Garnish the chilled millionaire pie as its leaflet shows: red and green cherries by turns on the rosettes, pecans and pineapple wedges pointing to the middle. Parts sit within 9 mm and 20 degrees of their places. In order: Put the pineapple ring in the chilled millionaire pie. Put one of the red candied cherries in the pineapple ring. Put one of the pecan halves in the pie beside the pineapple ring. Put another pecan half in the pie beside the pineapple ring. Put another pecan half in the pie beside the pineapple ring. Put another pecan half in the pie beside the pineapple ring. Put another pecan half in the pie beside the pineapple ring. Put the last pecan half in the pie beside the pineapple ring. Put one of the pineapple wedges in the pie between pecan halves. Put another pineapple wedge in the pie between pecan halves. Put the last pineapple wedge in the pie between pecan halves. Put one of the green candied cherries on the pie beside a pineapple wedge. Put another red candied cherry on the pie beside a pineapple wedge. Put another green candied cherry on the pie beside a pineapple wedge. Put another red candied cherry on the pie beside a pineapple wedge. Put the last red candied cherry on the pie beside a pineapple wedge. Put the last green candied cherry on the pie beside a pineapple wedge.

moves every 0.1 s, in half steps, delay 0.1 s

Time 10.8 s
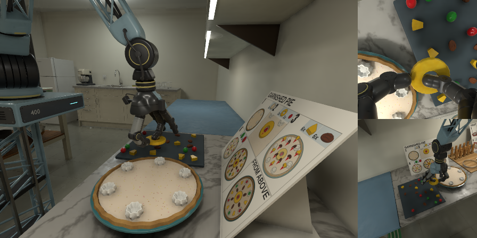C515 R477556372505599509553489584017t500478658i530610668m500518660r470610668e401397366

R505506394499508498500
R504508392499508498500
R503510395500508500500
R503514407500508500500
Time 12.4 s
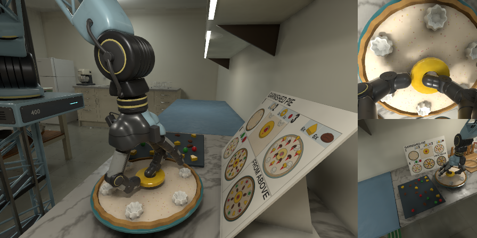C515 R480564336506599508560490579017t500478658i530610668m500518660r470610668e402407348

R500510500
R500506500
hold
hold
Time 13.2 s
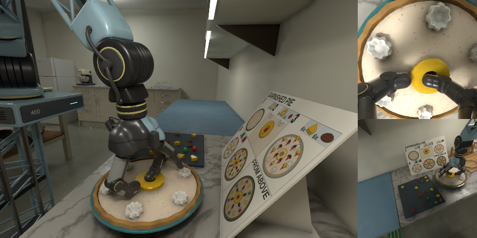C515 R480565336507599509560489579017t500478658i530612667m500518660r470611668e402408347

R500498500t500499500i500499500
R500490500t500498500i500499500m500502500
R501480502t500498500i500502499m500502500
R509474516500496500500t500497500i500503498m500505500r500503498
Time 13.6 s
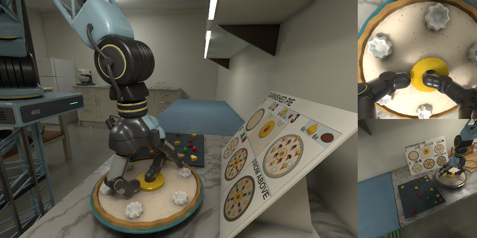C515 R480563336507599508560490579020t500476658i530613667m500520660r470611668e401407348

R518472531500490500500t500498500i500507495r500508494
R529476552501480502500i500505496m500503500r500511492
R539482570498472501500i500506495r500510492
R545490580498466501500i500505496r500506495
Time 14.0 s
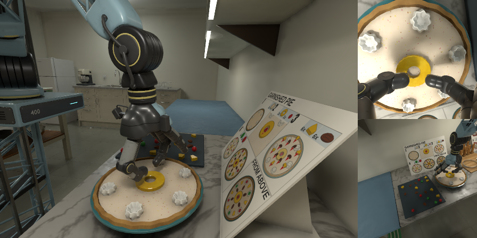C515 R487558348505600508546490588026t500474658i530618663m500524660r470622659e403405352

R546494586500464500500i500506494r500503497
R546496586500464500500r500502498
R547498584500466500500i500503497
R548502585500466500500i500503497
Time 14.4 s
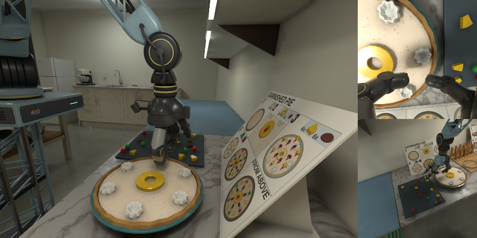C515 R495557364503600509525491596026t500474658i530620661m500524660r470624657e410408357

R547504584500464500500i500503497
R548508585500464500500i500503497
R548510585500466500500i500503497
R545514585500466500500i500503497
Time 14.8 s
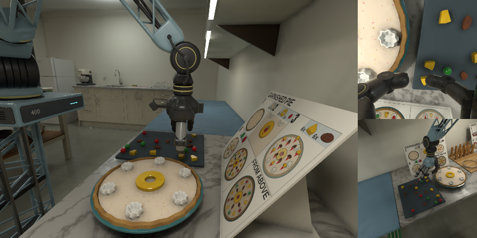C515 R505559382500600509499491600026t500474658i530618663m500524660r470624657e420413361

R546516582499466498500i500503497
R542520575499468498500i500503497
R536524565500472500500i500505496
R526524547500480500500
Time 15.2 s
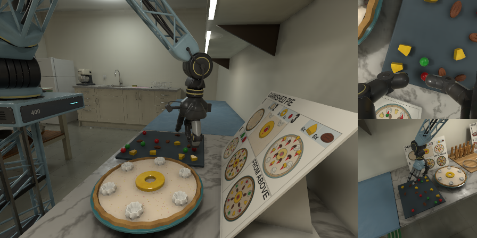C515 R514563398497600508475491597026t500474658i530616664m500524660r470624657e430421367

R518522531500488500500i500506495
R507512517501494497500i500505496
Ri500504496
hold
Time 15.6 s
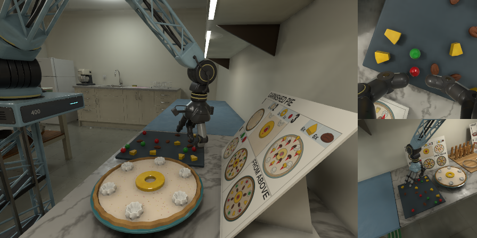C515 R516566403497600508470491595026t500474658i530623659m500524660r470624657e433423368

R499500498500500500500
hold
R502500499t500499500m500501499
R503504498
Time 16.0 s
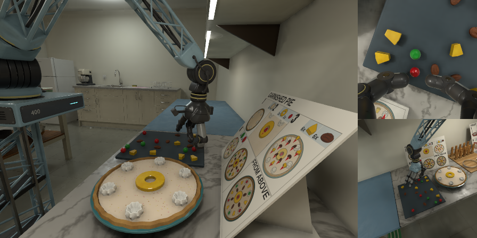C515 R516566402497600508470491595027t500474658i530624657m500524660r470624657e433424368

R505512497m500501500
R503520496
R499522498
R498522501
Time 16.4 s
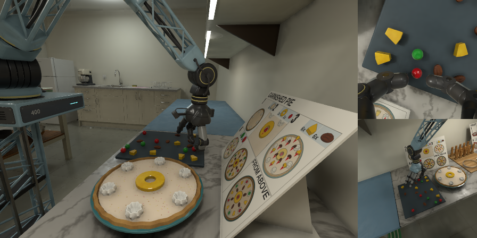C515 R517570402497600508470491595028t500473658i530624657m500525660r470624657e435426368

R500518500
R500510500
hold
hold
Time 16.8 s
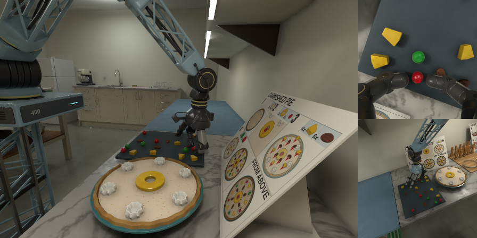C515 R517572402497600508470491595028t500473658i530624657m500525660r470624657e436427368

hold
Rt500502500m500498500
Rt500505500m500495500
Rm500495500
Rt500504500m500495500
Rt500503500m500495500
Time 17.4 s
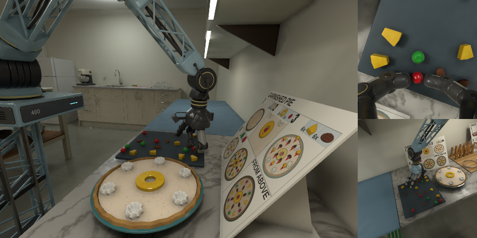C515 R517572402497600508470491595019t500478658i530624657m500520660r470624657e436427368

Rt500503500m500495500
Rt500503500m500495500
Rt500501500m500499500
R500498500t500499499i500498502m500499499r500498502
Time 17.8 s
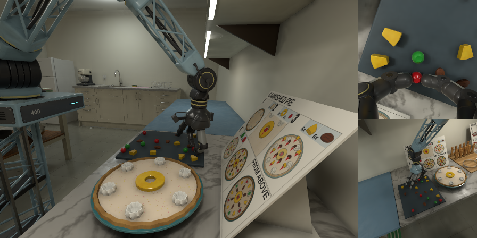C515 R517572402497600508470491595013t500479658i530624657m500516661r470624657e436427368

R500490500i500496503r500496503
R499478498t500501499i500495504m500497499r500495504
R494464490500504500500i500496503r500496503
R486456476500510500500i500498502r500498502
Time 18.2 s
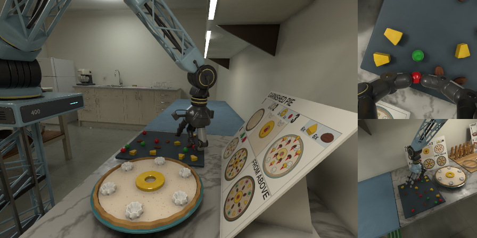C515 R516567400498600508472492596013t500479658i530619661m500515660r470619661e434424368

R474454453500518500500m500499499e457464476
R463456434500524500500i500499501r500499501
R456466417500528500500
R452474410501530502500i500499501r500499501
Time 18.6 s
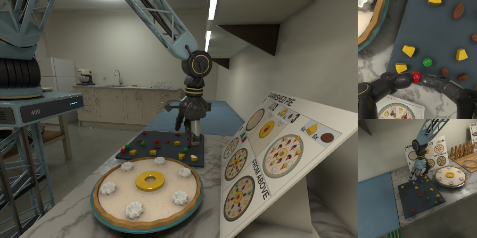C515 R510559388500600508486492599013t500479658i530619662m500516660r470619662e423416363

R448482408501530502500
R449486405501530502500
R447492406500530500500
R446498404500530500500
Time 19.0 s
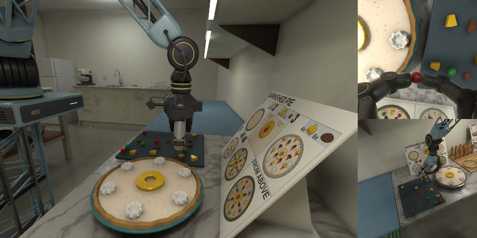C515 R497556366502600509512491599013t500479658i530618663m500516660r470618663e412409356

R446502404498530501500
R448504408499528503500
R456510417501526502500
R462512428500522500500
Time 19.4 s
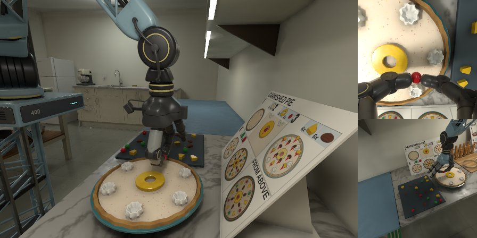C515 R488557349503600509529491595013t500479658i530618663m500516660r470618663e404407351

R470514446498516501500
R480514465498510501500
R490510483
R496504493500502500500
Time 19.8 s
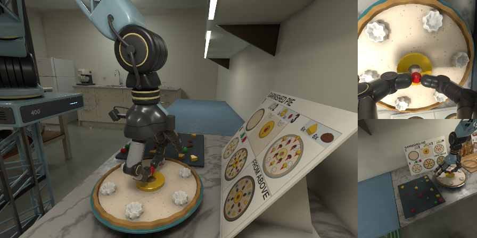C515 R483560340503600508537491592013t500479658i530618663m500516660r470618663e402407348

hold
hold
R501508502
R502518503
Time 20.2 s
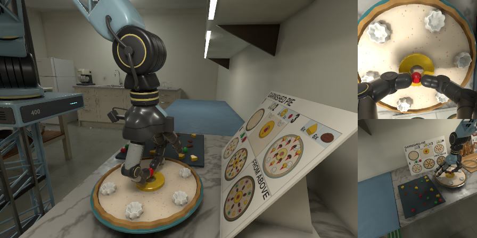C515 R483560340503600508538491592013t500479658i530618663m500516660r470618663e402408348

R502520503
R501516502
hold
hold
